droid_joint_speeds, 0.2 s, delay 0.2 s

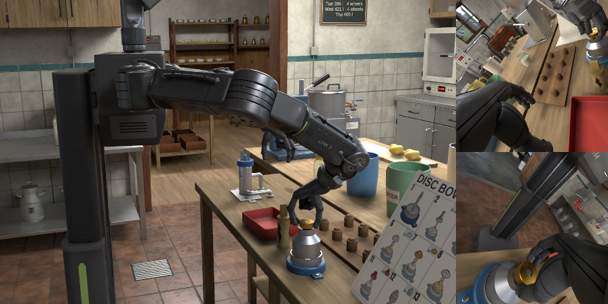R joints 92 48 -123 79 133 -79 -127, 453 -275 115, 0 2 -100, -79 62 1, 37, tips 12 14 104, 20 64 105, 5 64 105, -9 34 55, -18 33 50. L joints 80 38 -92 126 45 -70 65, 445 24 202, 0 0 -100, -87 50 0, 60, tips 13 -3 104, 20 -76 105, 6 -75 105, -9 -34 55, -18 -32 50. Torso joints 840. Base. Camera 157 -1349 546, 10 97 -23, 99 -11 -2

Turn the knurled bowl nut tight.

[0.29, -0.43, -0.49, 0.34, -0.35, 0.15, -0.99, 0.55, 0.000, 0.000, 0.000, 0.000, 0.000, 0.000, 0.000, 0.000, 0.000, 0.000, 0.000, 0.000, 0.000, 0.000, 0.000, 0.00, -0.01, 0.00, 0.00, 0.00, -0.01, 0.01, 0.25, 0.000, 0.000, 0.000, 0.000, 0.000, 0.000, 0.000, 0.000, 0.000, 0.000, 0.000, 0.000, 0.000, 0.000, 0.000, -0.001, 0.000, 0.000, 0.00]
